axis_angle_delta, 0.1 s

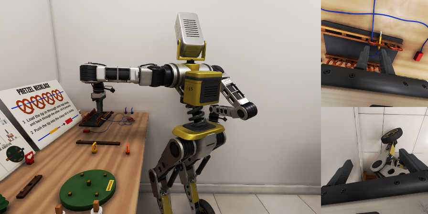R 80 -302 661, 0 -2 -100, -96 30 0, 110. L 411 407 863, 0 0 -100, -82 57 0, 25. Base. Camera -709 678 1208, 80 -53 -27, -54 -84 4

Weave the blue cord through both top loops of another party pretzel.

right position: 0.0 0.0 0.0
left position: -1.4 -1.7 -0.2; rotation: 0.07 0.90 0.43 0.1
base: 0.0 0.0 0.0
